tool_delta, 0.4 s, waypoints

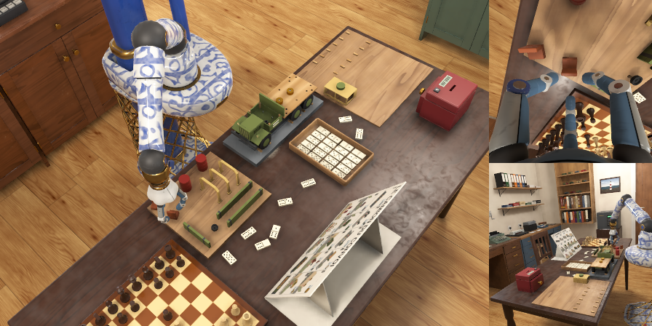R -318 1312 806, -1 100 0, 76 1 -65, 44, tips 0 -30 147, 25 15 147, -26 15 147. Base. Camera 1398, -5 80 60, 100 6 0

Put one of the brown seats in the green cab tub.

R495500503500500502501t500500500i500500500m500500500 B500500500
